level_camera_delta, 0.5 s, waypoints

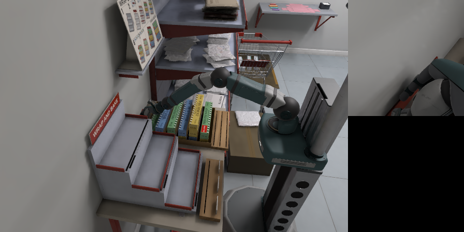R -223 937 1149, -69 62 -36, -26 26 93, 7, tips 15 31 124, 16 62 125, 7 43 74. Base. Camera 1845, 0 62 78, 100 1 0

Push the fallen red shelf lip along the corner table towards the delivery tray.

R490508494499500500499t500500500i500500500m500500500 B500500500
